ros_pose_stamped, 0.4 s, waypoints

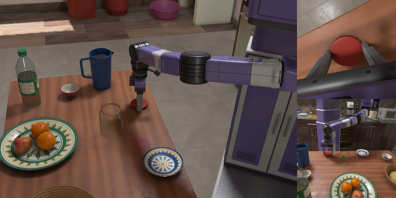R 150 -649 17, 0 0 -100, 93 38 0, 77. Camera 1371 -189 964, -77 -26 -58, -34 94 3
pose: {position: {x: 0.1502, y: -0.6490, z: 0.0168}, orientation: {x: -0.558, y: -0.830, z: -0.001, w: 0.002}}
gripper: {position: 0.0765}

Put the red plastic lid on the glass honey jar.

pose: {position: {x: 0.1505, y: -0.6497, z: 0.0223}, orientation: {x: -0.556, y: -0.831, z: -0.002, w: 0.002}}
gripper: {position: 0.0665}
